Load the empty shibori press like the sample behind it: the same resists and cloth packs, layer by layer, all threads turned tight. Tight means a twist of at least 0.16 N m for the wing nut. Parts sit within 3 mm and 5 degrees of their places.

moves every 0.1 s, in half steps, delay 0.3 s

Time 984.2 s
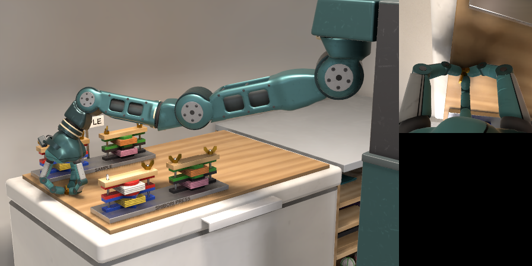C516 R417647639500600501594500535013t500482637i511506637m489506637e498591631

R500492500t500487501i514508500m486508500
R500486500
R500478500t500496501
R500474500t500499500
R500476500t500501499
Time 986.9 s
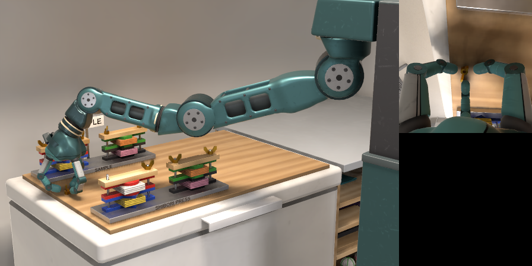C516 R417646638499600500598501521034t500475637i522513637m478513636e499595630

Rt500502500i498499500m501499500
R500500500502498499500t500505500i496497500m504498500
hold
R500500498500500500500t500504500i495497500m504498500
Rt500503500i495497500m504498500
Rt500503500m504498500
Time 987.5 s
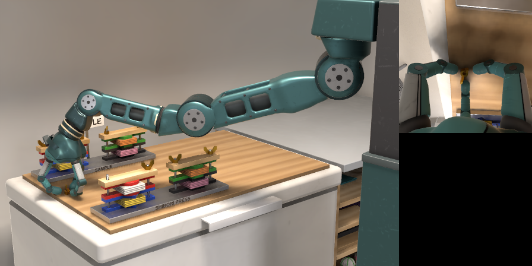C516 R417647639500600501598500522029t500478637i520511637m480512636e499594629

Rt500504500i495497500m504498501
Rt500504500i495497500m504498500
Rt500504500i495497500m504497500
Rt500499499i499500499m505497499
Rt500499499i500500499m505497500
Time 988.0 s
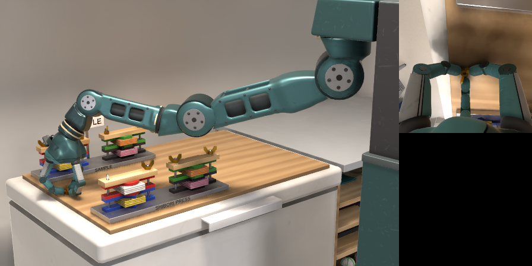C516 R417648638500600500598500521018t500482637i514508637m485509637e499594629

R500500500m505497500
Rt500505498i495497497m503498497
Rt500509495i489493492m508496492
Rt500511494i487492490m509495491
hold
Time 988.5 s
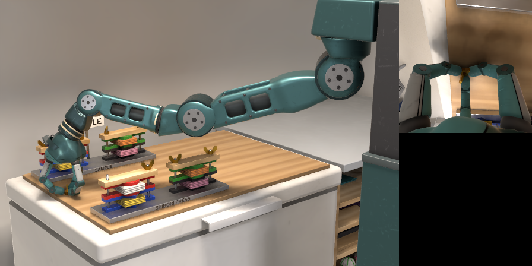C516 R417647638500600500598500521012t500483637i512507637m490506637e499594629

Ri488492491
Rt500510493i487492490
Ri487492490m509495492
Rt500511493i487491489
Ri486491489m510494492
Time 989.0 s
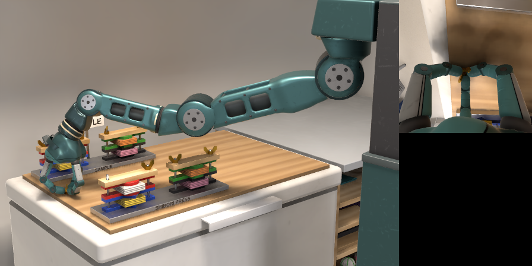C516 R417647638500600500598500521009t500484637i511506636m491505635e499594629

R500492500t500511492i486491488
R500480500i486490488m510494491e500480500
R500464500t500512492i486490488m511494491e500462500
R500450500i485490488e500450500
R502444500t500512491i485490487e500452500
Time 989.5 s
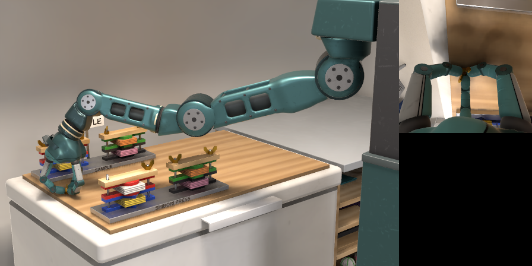C516 R417646638500600500598500521009t500484637i511506636m491505635e499593630

R500442500t500513491i485489486m511493490e498452500
R500452500i485489486e500454500
R500454500i484489486m512493490e500454500
R500454500i484489486e500454500
R500456500t500513490i484488485e500456500
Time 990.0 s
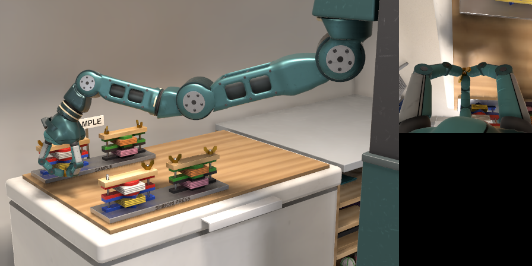C516 R417633638500600500598500521009t500484637i511506637m491505635e499580630

R500460500i484488485e500458500
R500460500i484488485e500458500
R500462500i484488485e500458500
R502470500i484488485e502462500
R502486500i484488485
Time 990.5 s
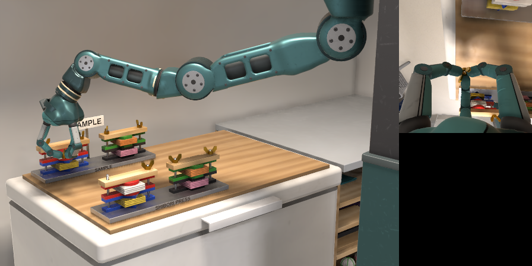C516 R417623638500600500598500521009t500484637i511506637m491505635e499571630

Ri484488485
Ri484488485
Rt500514490i484487485
Ri484487485
Ri484487485
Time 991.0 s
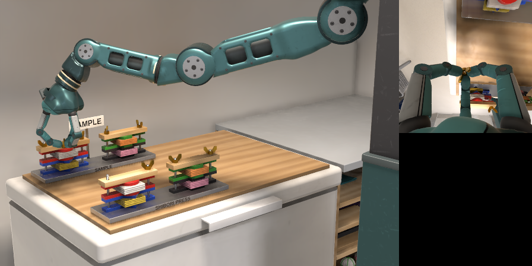C516 R417617638500600500598500521009t500484637i511506637m491505635e499564630

R503498497500498500500i484487485
R509498490500494500500i484487485
R523500471500486500500i484487485
R543500451500476500500i484487485m512493491
R564500429500464500500i484487485
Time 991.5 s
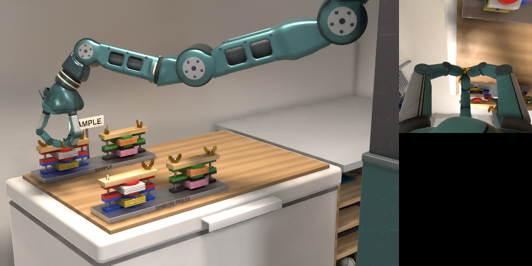C516 R418617638500600500597500523009t500484637i511506637m491505635e500566629

R580500412500454498500i484487484
R587500401500448498500t500514489i484487484
R587500401499448498500i484487484
R576500415499454498500i484487484m511493491
R560500430499464498500i484487484
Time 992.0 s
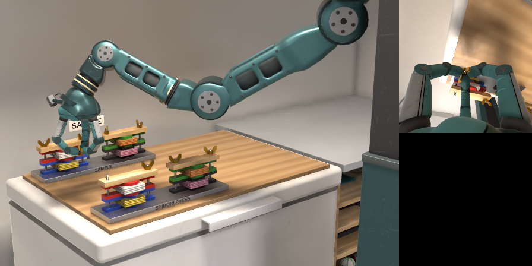C516 R432617621499600501587500550009t500484637i511506637m491505636e507583624

R538502453499476498500i484487484
R520506476499488498500i484487484
R508512492i484486484
R502518499500498498500i484486484
R500514502i484486484
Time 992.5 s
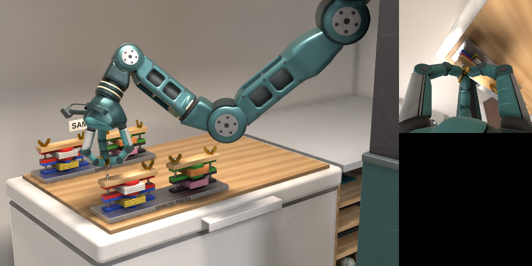C516 R448617603499600500566500575009t500484637i511506637m491505636e516594616

R498506501500500500500i484486484m511494491
Ri484486484
Ri485486484
Ri485486484m510494492
R502502500500498502500i484486484
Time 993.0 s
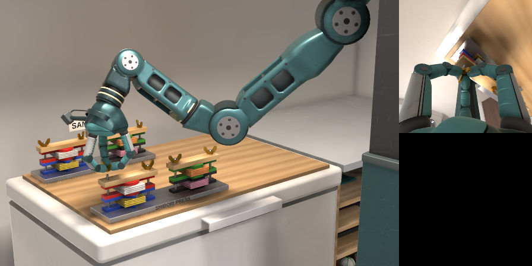C516 R448620603500600500565500576009t500484637i511506637m491505636e517595615

R502506499499498504500i484486484
R502508499i484486484
R500508500i485486484
R500510500i485486484
R500510500i485486483
R500510500i484486483
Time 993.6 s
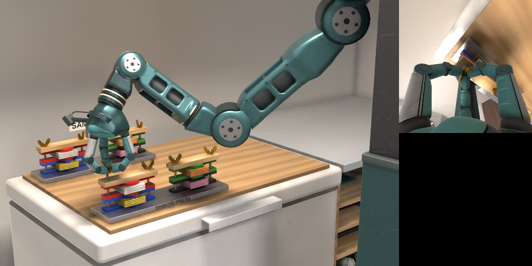C516 R449621603499600500565501576009t500484637i511506637m491505636e518597615

R500508500i484486484
R500506500i485486484
Ri485486484
Ri485486484m509494493
Ri485486484
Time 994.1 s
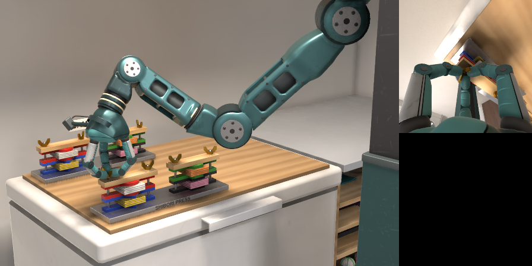C516 R448624603499600500565501576009t500484637i511506637m491505636e519597615

Ri485486484
R500502500500514500500i485486484
R500502498500534500500i485486484
R500502498500546500500i485486484
R500502498500548500500i485486484
R500502498500532500500i485485484
R500502500500514500500i485485483m509495493
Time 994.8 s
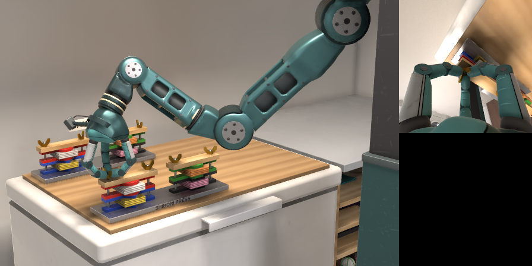C516 R448624603498600500573501569009t500484637i511506637m491505636e520598614

Ri485485483
Ri485485484
Rt501512491i487487486m507495494
R500500500t500505497i494494495m503498498
Rt500499500i500500501m499500500
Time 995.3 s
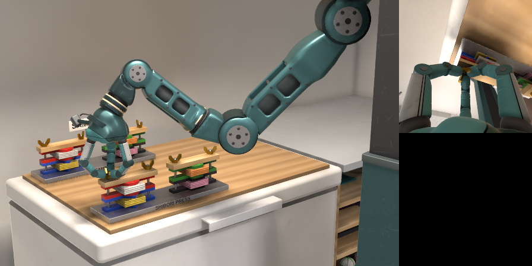C516 R448624602498600500587501550009t500484637i511506637m491505636e521600613

R500498500i501501500
R500496500t500498500i502501500m498501500
R500486500500500498500t500498500i502501500m498501500
R500472500499498498500t500495499i504503499m495503500
R502472500499472498500t500491500i509505499m489506500
R505486505500440498500t500488501i512507500m487508501
R507496512500420500500t500493500
R513496515500416500500
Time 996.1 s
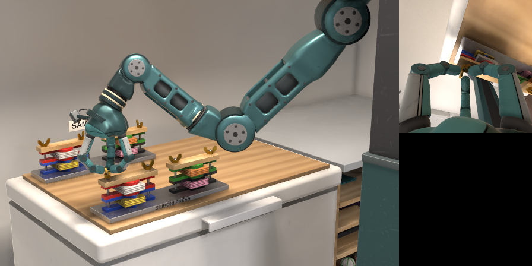C516 R449620602499600500585501552018t500479636i514508637m487507636e520599613

R519498523500416500500i502501500
R523502526500418500500
R518514521500442500500
R506528508
R492526492499516498500
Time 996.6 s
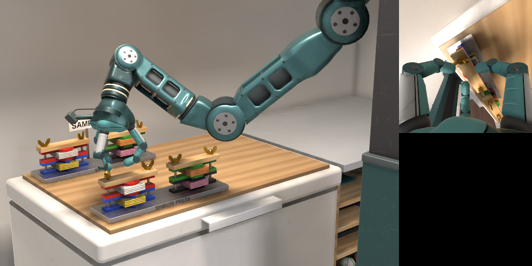C516 R452619606500600500530500595041t500471636i525514637m475514637e515594618

R478512478500544498500
R474500481500558500500
R477500493500560502500
R484500506500560502500
R492500517500560500500
